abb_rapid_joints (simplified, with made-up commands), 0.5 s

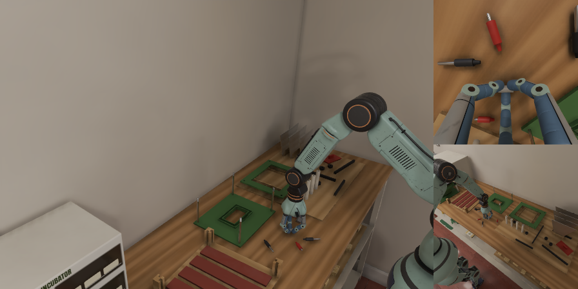R joints 4 43 106 1 26 -12, 473 -38 836, 0 0 -100, 99 12 0, 11, tips 0 -12 145, 11 5 144, -14 8 147. Torso joints 311. Base. Camera 68 1031 1739, 53 -73 -44, -80 -60 2
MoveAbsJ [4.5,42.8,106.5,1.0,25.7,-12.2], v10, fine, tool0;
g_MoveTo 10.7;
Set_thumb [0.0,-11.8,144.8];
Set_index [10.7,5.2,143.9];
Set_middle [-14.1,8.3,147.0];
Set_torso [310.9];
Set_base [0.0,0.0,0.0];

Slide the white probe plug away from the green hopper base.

MoveAbsJ [4.5,42.3,107.9,1.1,24.9,-12.3], v20, fine, tool0;
g_MoveTo 0.0;
Set_thumb [0.0,-6.5,142.3];
Set_index [4.7,4.3,141.5];
Set_middle [-2.2,0.0,140.8];
Set_base [-0.2,-0.3,0.0];
